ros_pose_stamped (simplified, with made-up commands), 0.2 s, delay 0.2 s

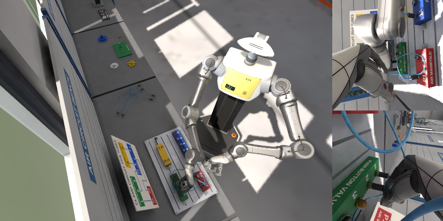R 855 -64 96, 72 -43 -54, 52 86 0, 0, tips 18 41 122, 19 58 124, 7 48 78, -11 43 68. L 695 81 188, 69 15 -70, -22 98 -1, 14, tips 16 -29 122, 18 -73 124, 6 -47 80, -11 -43 71. Base. Camera 1115 -16 1406, -48 -26 -84, -48 87 0
right_pose: {position: {x: 0.8548, y: -0.0641, z: 0.0955}, orientation: {x: 0.235, y: 0.845, z: -0.127, w: 0.464}}
right_gripper: {position: 0.0000}
right_thumb: {thumb_x: 0.0182, thumb_y: 0.0413, thumb_z: 0.1218}
right_index: {index_x: 0.0193, index_y: 0.0581, index_z: 0.1238}
right_middle: {middle_x: 0.0071, middle_y: 0.0476, middle_z: 0.0775}
right_ring: {ring_x: -0.0109, ring_y: 0.0434, ring_z: 0.0685}
left_pose: {position: {x: 0.6953, y: 0.0810, z: 0.1879}, orientation: {x: -0.103, y: 0.917, z: 0.040, w: 0.383}}
left_gripper: {position: 0.0144}
left_thumb: {thumb_x: 0.0162, thumb_y: -0.0292, thumb_z: 0.1223}
left_index: {index_x: 0.0175, index_y: -0.0729, index_z: 0.1235}
left_middle: {middle_x: 0.0065, middle_y: -0.0467, middle_z: 0.0801}
left_ring: {ring_x: -0.0109, ring_y: -0.0434, ring_z: 0.0713}
base: {forward: 0.0000, left: 0.0000, turn_left: 0.000}

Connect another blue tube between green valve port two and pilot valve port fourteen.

right_pose: {position: {x: 0.8549, y: -0.0667, z: 0.0750}, orientation: {x: 0.236, y: 0.847, z: -0.131, w: 0.458}}
right_thumb: {thumb_x: 0.0192, thumb_y: 0.0490, thumb_z: 0.1201}
right_index: {index_x: 0.0203, index_y: 0.0516, index_z: 0.1209}
right_middle: {middle_x: 0.0071, middle_y: 0.0475, middle_z: 0.0772}
right_ring: {ring_x: -0.0109, ring_y: 0.0434, ring_z: 0.0682}
left_pose: {position: {x: 0.6971, y: 0.0806, z: 0.1868}, orientation: {x: -0.103, y: 0.918, z: 0.040, w: 0.382}}
left_gripper: {position: 0.0141}
left_thumb: {thumb_x: 0.0158, thumb_y: -0.0288, thumb_z: 0.1218}
left_index: {index_x: 0.0173, index_y: -0.0724, index_z: 0.1234}
left_middle: {middle_x: 0.0062, middle_y: -0.0471, middle_z: 0.0796}
left_ring: {ring_x: -0.0109, ring_y: -0.0434, ring_z: 0.0714}
base: {forward: 0.0000, left: -0.0001, turn_left: 0.000}
